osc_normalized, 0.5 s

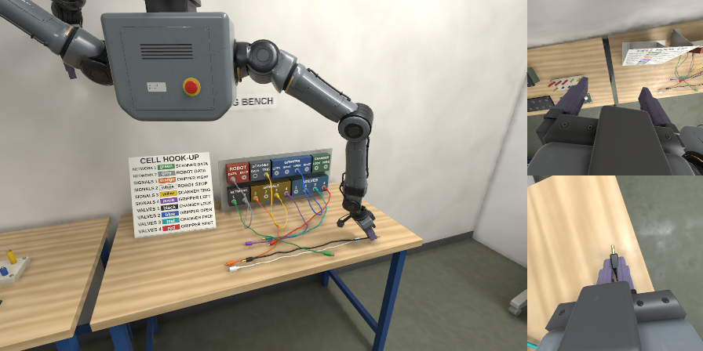R 137 -707 36, 10 -52 -85, -98 -18 0, 13. L 242 438 685, 10 -1 -99, 2 -100 2, 94. Base. Camera -850 -263 714, 93 2 -38, 2 -100 0

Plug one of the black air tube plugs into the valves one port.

[0.155, 0.351, 0.344, -0.038, 0.061, 0.539, 1.00, 0.000, 0.000, 0.000, 0.000, 0.000, 0.000, -1.00, 0.000, 0.000, 0.000]
